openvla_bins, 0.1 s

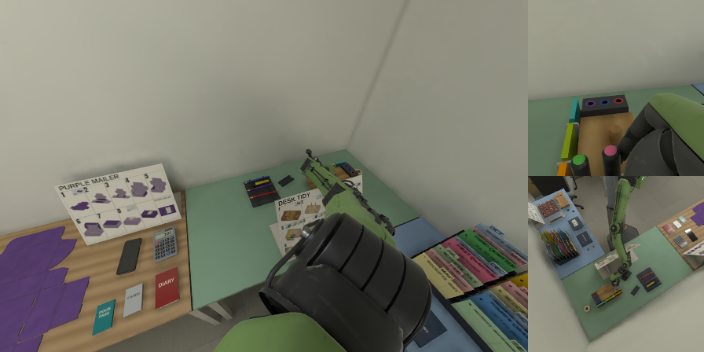R 319 -23 957, 7 15 99, 100 1 -7, 5, tips 15 32 124, 16 59 126, 7 45 63, -10 43 56. Base. Head -49 46. Camera 822, 0 -70 -72

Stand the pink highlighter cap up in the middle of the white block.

128 128 127 128 128 128 0 128 128 128 128 128 128 128 128 128 128 128 128 128 128 128 128 128
